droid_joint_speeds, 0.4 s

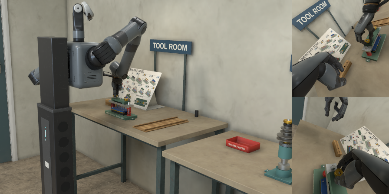R joints 124 21 -129 118 20 -25 129, 402 154 938, -1 1 -100, 65 76 0, 21, tips 15 26 124, 25 64 124, 6 63 125, -14 42 56. L joints -26 47 36 140 75 -83 -11, 378 387 1016, 0 0 -100, -89 46 0, 18, tips 17 -29 124, 25 -64 125, 6 -64 125, -13 -40 67. Torso joints 685. Base. Camera -890 -1736 1393, 62 75 -20, 77 -64 1

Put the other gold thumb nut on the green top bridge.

[-0.12, -0.38, 0.61, -0.06, 1.73, -1.47, 0.56, 0.94, 0.004, -0.001, 0.001, 0.000, 0.000, 0.000, 0.000, 0.000, 0.000, 0.000, 0.000, 0.000, 0.00, 0.00, -0.02, 0.00, -0.02, 0.01, 0.00, 0.81, 0.000, 0.000, 0.000, 0.000, 0.000, 0.000, 0.000, 0.000, 0.000, 0.000, 0.000, 0.000, 0.004, 0.000, 0.000, 0.000]
